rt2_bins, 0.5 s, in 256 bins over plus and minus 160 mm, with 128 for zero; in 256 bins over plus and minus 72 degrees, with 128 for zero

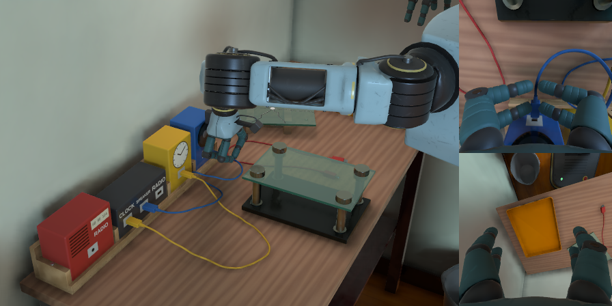R 363 -393 1078, 0 0 -100, 0 100 0, 112, tips 19 -66 131, 19 66 131, -19 66 131, -19 -66 131. L 512 186 821, -1 -2 -100, -28 96 -2, 5, tips 19 11 109, 19 -11 109, -19 -12 110, -19 12 109. Base. Camera -352 1058 1599, 60 -61 -52, -71 -70 1

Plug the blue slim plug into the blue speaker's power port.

0 128 128 128 128 128 128 0 128 128 128 128 128 128 128 128 128 128 128 128 130 128 127 129 128 128 243 128 128 128 128 128 128 128 129 127 128 127 128 128 128 128
